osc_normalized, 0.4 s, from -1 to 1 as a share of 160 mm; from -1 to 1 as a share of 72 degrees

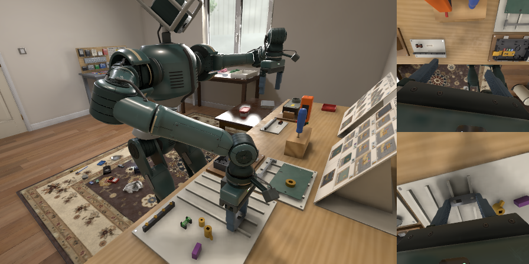R 527 -282 18, 0 0 -100, 1 -100 0, 59. L 401 237 246, -1 0 -100, -22 -98 0, 110. Base. Camera 699 -649 454, -57 71 -42, 79 61 -3

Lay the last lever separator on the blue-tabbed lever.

[-0.009, 0.020, 0.135, 0.000, 0.000, 0.000, 0.11, 0.000, 0.000, 0.000, 0.000, 0.000, 0.000, -1.00, 0.000, 0.000, 0.000]
